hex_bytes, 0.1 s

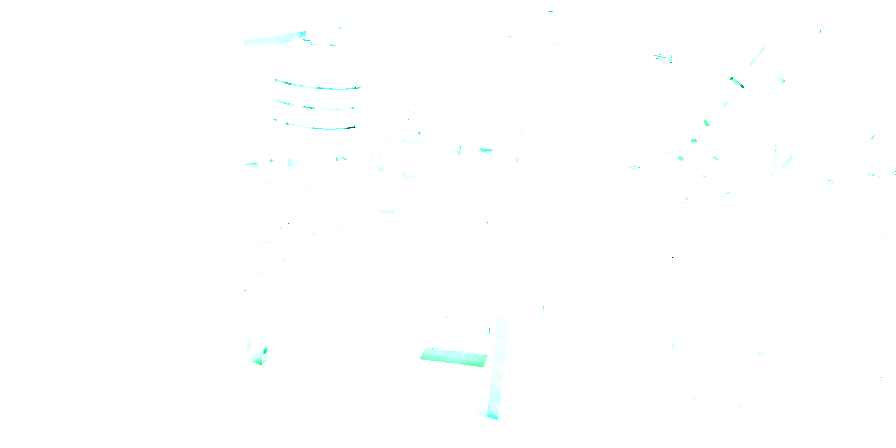R 317 224 1094, 0 100 0, 79 0 62, 128. L -1 344 858, 0 100 0, 92 0 40, 20. Base. Camera 403, 0 36 93, 100 -1 0

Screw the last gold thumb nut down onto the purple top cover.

8008008008008008000007B58096EE803808645E78800800800
